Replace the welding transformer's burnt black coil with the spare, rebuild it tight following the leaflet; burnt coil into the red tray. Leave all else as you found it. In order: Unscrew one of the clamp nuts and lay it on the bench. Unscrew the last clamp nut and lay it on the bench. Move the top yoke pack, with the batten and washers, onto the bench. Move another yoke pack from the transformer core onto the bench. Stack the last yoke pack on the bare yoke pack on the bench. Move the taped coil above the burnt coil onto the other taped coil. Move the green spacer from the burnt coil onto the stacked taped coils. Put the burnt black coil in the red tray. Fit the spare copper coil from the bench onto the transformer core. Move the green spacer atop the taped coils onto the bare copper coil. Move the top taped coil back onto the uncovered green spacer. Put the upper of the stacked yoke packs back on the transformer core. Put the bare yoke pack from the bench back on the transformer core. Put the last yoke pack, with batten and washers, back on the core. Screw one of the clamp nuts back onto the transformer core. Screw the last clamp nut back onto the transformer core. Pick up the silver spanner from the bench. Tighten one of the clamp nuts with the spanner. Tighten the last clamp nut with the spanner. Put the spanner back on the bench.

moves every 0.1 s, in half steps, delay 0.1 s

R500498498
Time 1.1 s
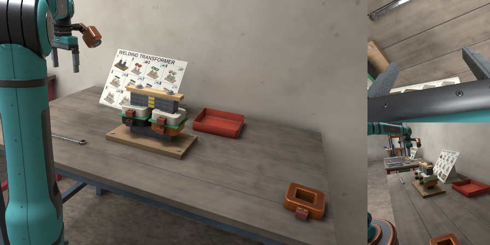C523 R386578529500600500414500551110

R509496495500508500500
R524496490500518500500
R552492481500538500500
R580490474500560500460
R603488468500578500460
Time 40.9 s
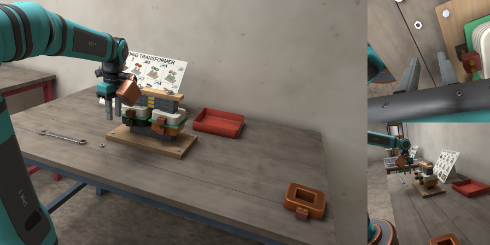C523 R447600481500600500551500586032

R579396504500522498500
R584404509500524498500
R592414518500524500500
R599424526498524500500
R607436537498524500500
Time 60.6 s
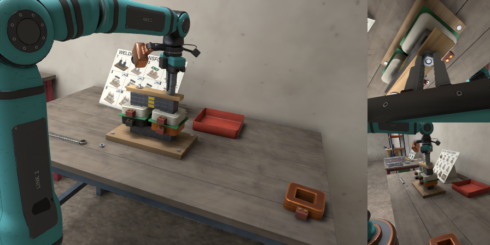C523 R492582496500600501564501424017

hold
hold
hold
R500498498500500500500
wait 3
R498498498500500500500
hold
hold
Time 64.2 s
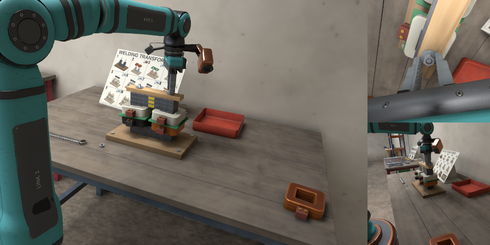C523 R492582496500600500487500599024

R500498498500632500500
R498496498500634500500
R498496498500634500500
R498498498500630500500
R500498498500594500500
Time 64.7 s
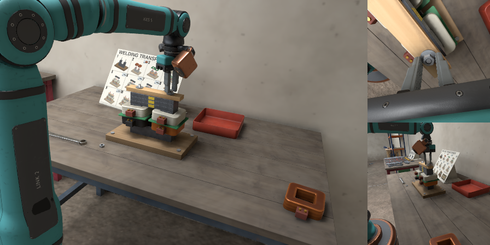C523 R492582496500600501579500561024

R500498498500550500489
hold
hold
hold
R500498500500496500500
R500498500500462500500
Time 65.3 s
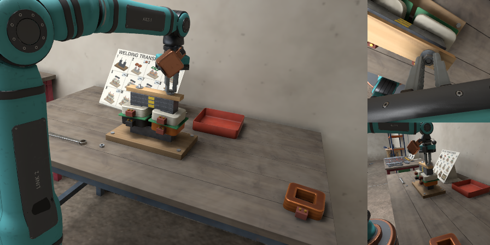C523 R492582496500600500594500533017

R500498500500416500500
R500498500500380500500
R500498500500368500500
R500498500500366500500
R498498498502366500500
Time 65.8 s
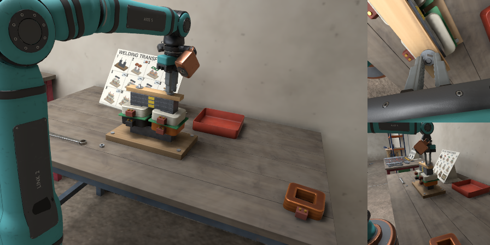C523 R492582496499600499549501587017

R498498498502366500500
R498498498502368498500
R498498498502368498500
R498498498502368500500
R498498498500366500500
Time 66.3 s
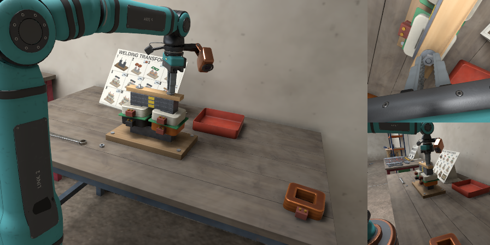C523 R492582497500600500459500591017

R498498498500366500500
R499498496500368500500
R501498496500368502500
R501498496500368502500
R501498496500366502500
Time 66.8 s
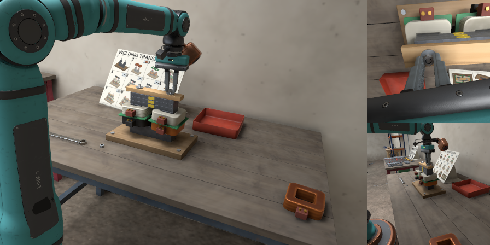C523 R492582497501600500401501511017

R501498496500368500500
R501498496500368500500
R501498496500368500500
R501498496500366502500
R501498496500366500500
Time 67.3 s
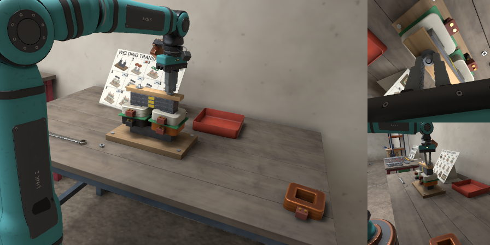C523 R492582497501600500449500414017

R503498496500368500500
R502498498498368500500
R502498498498368500500
R502498498498368500500
R502498498500396500500
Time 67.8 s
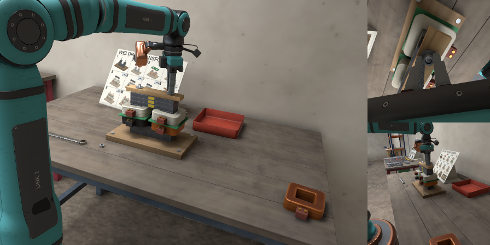C523 R492582496500600500539500408017

R502498498500440498500
R502498498500480498500
hold
hold
R500498498500500500500
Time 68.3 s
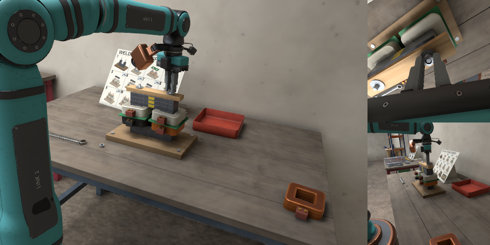C523 R492582496500600500577500436017

hold
hold
hold
R498498498500500500500
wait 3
R500498498500502500510
R502498498500504498507
hold
R500498500500508500500
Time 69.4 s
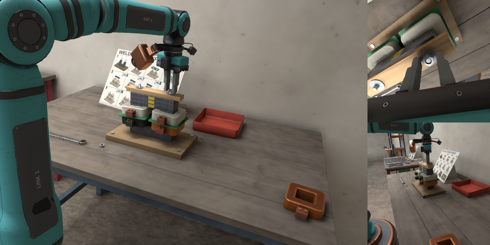C523 R492582496500600500576500435024

R498498500500546500500
R498498498500590500500
R498498498500622500500
R498498498502632500500
R500498498502634500500
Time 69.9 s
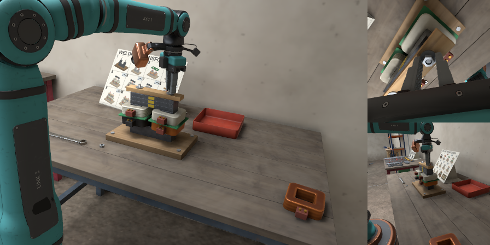C523 R492582496500600499531499405024

R500498498500634500500
R498498498500632500500
R498498500500632500500
R498496498500632498500
R498496498500634498500
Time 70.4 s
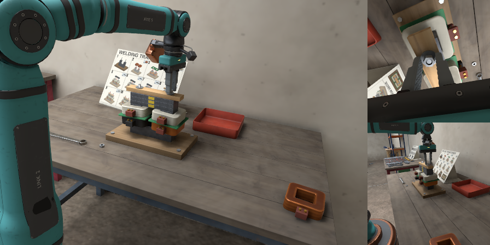C523 R492582496500600499434499425024

R500498498500634498500
R498498498502634498500
R498498498502632498500
R498498498500632500500
R498498500500632500500
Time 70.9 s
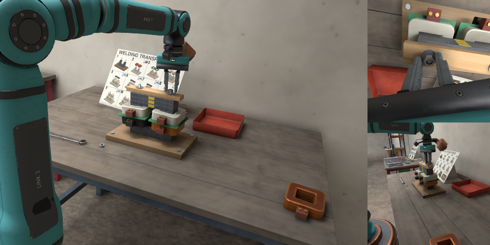C523 R492582496500600500400500509024

R500498500500632500500
R498496498500632498500
R498498498500632500500
R498498498498634500500
R500498500498634500500
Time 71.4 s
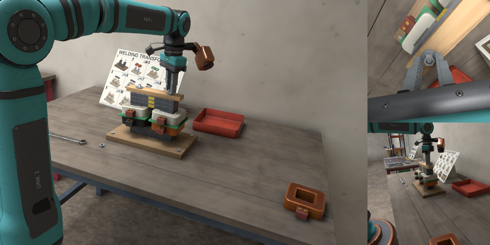C523 R492582496499600501466499594024

R500498498498634500500
R498498498500632500500
R498498498500632500500
R498498500500632500500
R500498500500630500500
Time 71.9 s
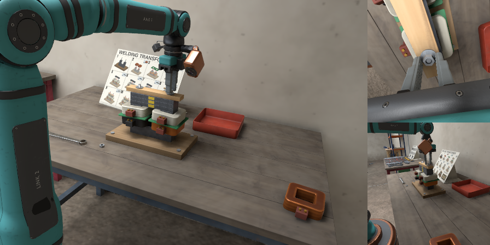C523 R492582496500600500564500577024

R500498498500596500500
R498498498500550500489
R498498498500514502500
hold
hold
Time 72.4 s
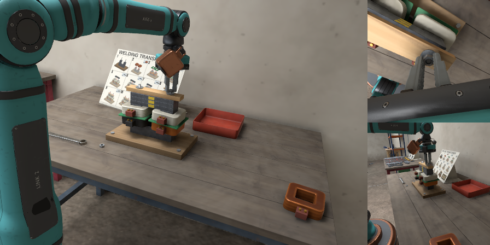C523 R492582496500600500594499533017

R500498498500496500500
R500498498500462500500
R500498498500418500500
R500498498500382500500
R500498498500370498500
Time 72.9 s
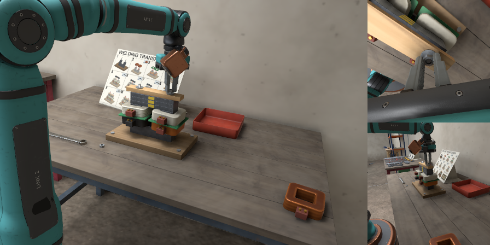C523 R492582496499600500585501552017

R500498498500366498500
R500498498502366498500
R498498498502366500500
R498498498502368500500
R498498498500368498500
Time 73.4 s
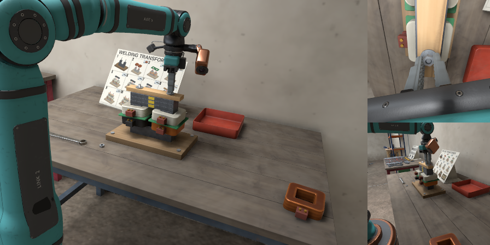C523 R492582496499600500489500599017

R498498498502368498500
R500498498502368500500
R500498498500368500500
R500498498500366500500
R501498496500366500500
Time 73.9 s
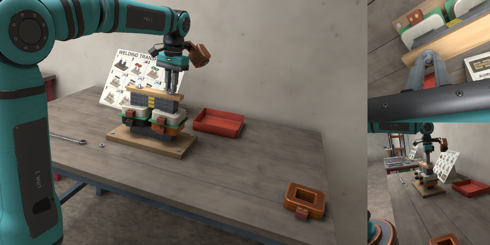C523 R492582497500600499414500551017

R501498496500366502500
R501498496500368500500
R501498496500368500500
R501498496500368500500
R501498496500368502500
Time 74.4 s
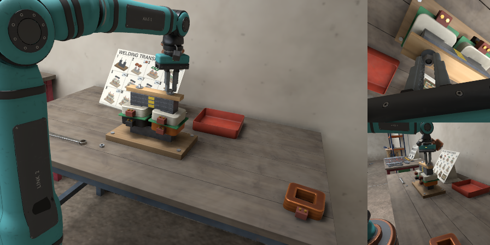C523 R492582497501600500413501451017

R501498496500368502500
R500498498500368500500
R500498498500366500500
R502498498498366500500
R502498498498366500500
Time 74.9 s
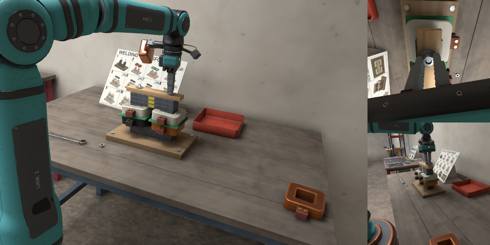C523 R492582496500600501498501400017

R502498498500368500500
R500498498500396500500
R500498498500442498500
hold
R500498498500498498500
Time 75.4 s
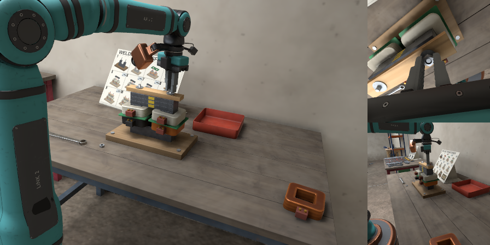C523 R492582496500600500576500435017

hold
R500498498500500500510
R500498498500500500507
hold
hold
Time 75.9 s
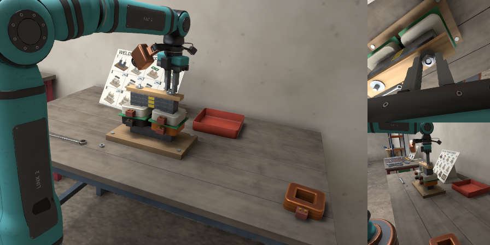C523 R492582496500600500576500435024

hold
R498498498500524500500
R498498498500562500500
R498498498500596500500
R500496500500610500500
R500496500500612500500
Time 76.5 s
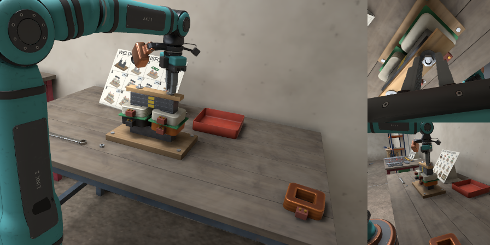C523 R492582496500600500537500407024

R500498498500610500500
R498498498502588500500
R498498498502550498489
hold
R498498498500502500500
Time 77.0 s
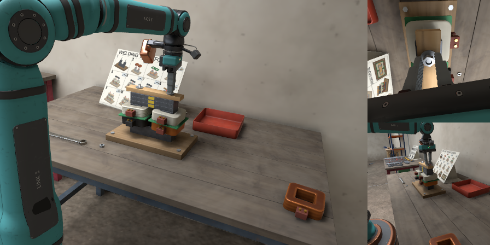C523 R492582496500600500481500402017

hold
hold
R500498498500496500500
R500498498500490500500
R498496498500488500500
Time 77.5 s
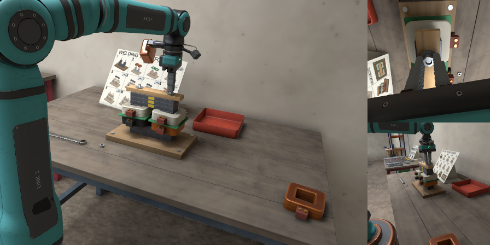C523 R492582496500600500484500401017

R498494498
hold
hold
hold
R500480498
R502466498500504500500
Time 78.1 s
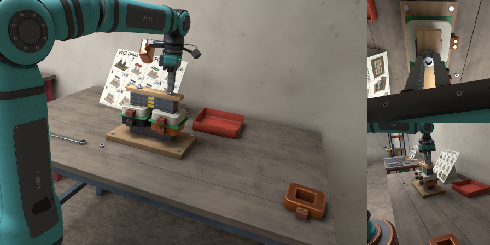C523 R492581496500600500487500401017

R515458495500518498500
R534468492500538500500
R559484488500568500500
R580498486500594500500
R588514485500612498500
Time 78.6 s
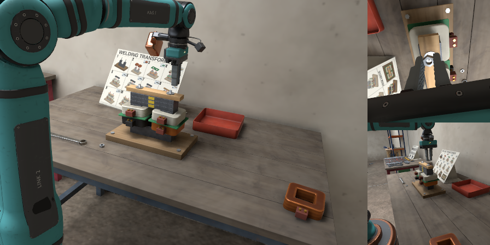C523 R497575495500600500467500406017

R590524487500618498500
R581534490500622498500
R576542495500622498500
R567552500500624498500
R560560503498622498500
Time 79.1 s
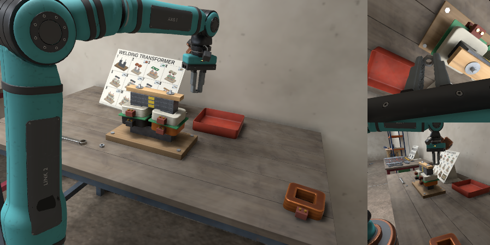C523 R516581493499600500405499469017

R554570505498622498500
R547578508498622498500
R540586513500622498500
R533592518500622498500
R527598521500622498500
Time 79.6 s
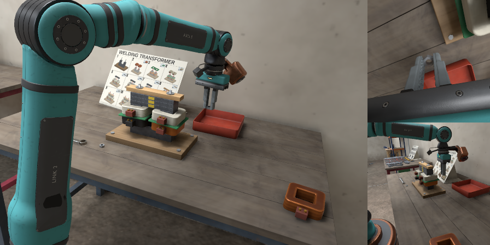C523 R530599495499600500426500567017

R524604523500624498500
R522606524500624498500
R520606524500620500500
R517598519500600500500
R512588514500574500500
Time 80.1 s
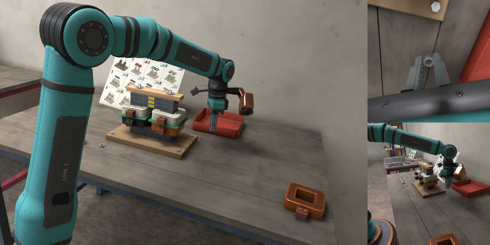C523 R535620500500600500503500600017

R507566507500542500500
R502546502500520500500
R498524500
R498510500500500498515
hold
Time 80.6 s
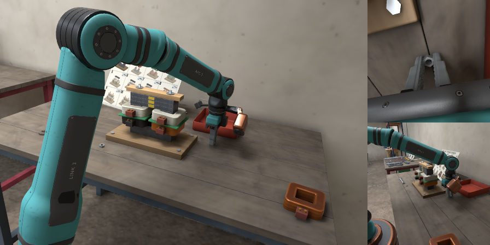C523 R537636502499600500538500593017

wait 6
R498496500
hold
hold
R498482500
R496462499500500500536
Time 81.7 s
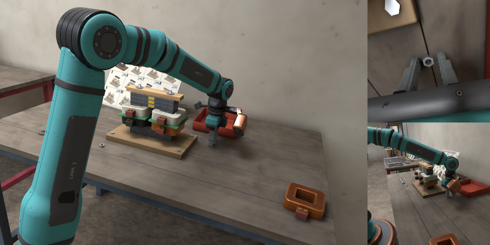C523 R537636502500600500537500593032

R492430499
R488406500
R480386500
R472378499
R465376500
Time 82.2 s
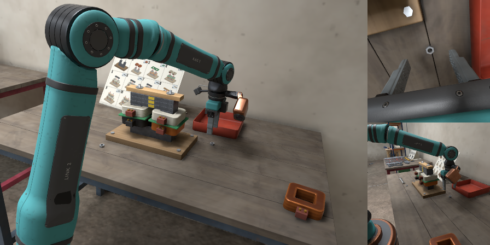C523 R534618503500600500537500593068

R464376500
R462380499
R458380499
R449382499
R441386500
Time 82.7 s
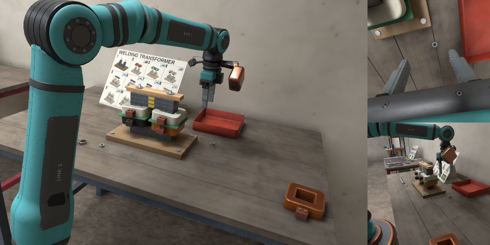C523 R526591502500600500537500593068

R429398500
R415412499
R397440498
R385470498
R378500499
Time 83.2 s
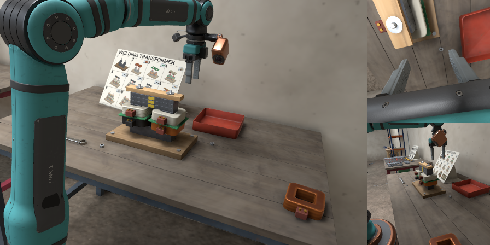C523 R508572503500600500537500593068

R378520499
R381538497
R391554499
R415568499
R443574500
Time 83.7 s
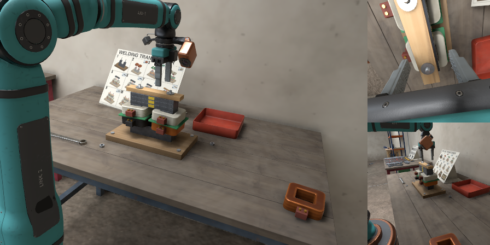C523 R480580503501600500537500593068

R470566497
R488550498
R496528497
hold
hold
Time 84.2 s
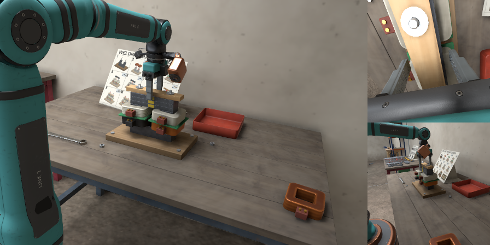C523 R477591503500600500537500593068

hold
R500498498500500500460
R500498498500500500460
R500498498500500500460
R500498500500500500460
R500498500500500500490
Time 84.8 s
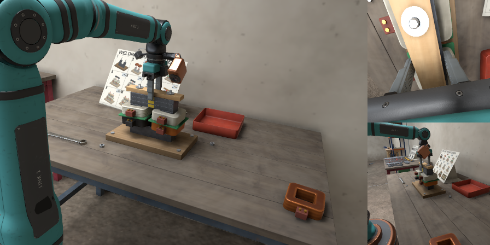C523 R477591502500600500537500593050

R500498500500500500490
R500498500500500500490
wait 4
R500480498
R500460498
R498428498
R496402499
R487394504
R474410510
